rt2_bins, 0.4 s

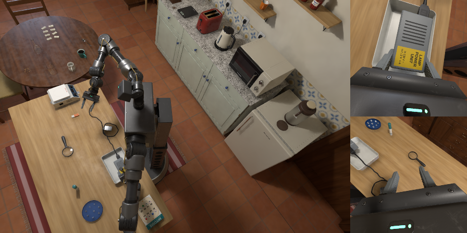R 429 -174 306, 39 67 -64, 92 -24 31, 54. L 171 254 87, 30 -54 -79, -88 -48 0, 72. Base. Camera 57 659 1748, -17 -45 -87, -98 10 15

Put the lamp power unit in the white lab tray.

0 128 128 128 128 128 128 130 128 129 120 128 128 128 112 128 128 128
